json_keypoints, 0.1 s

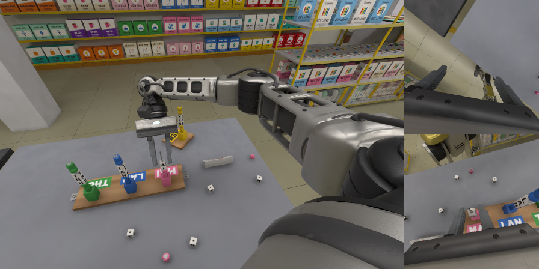R 431 -171 122, -57 29 -77, 45 90 0, 30. L 385 371 202, 0 0 -100, 0 -100 0, 110. Base. Camera 106 -53 499, 59 -48 -65, -63 -78 0
{"right": {"points": [500.1, -205.8, 214.0, 420.0, -193.4, 122.0, 442.3, -148.5, 122.3]}, "left": {"points": [384.9, 371.1, 322.0, 385.0, 306.1, 202.0, 384.8, 436.1, 201.9]}, "base": [0.0, 0.0, 0.000]}

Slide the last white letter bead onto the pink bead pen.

{"right": {"points": [494.4, -202.5, 219.9, 414.3, -190.1, 128.0, 436.7, -145.2, 128.2]}, "left": {"points": [384.8, 371.0, 322.1, 384.9, 306.0, 202.2, 384.7, 436.0, 202.1]}}
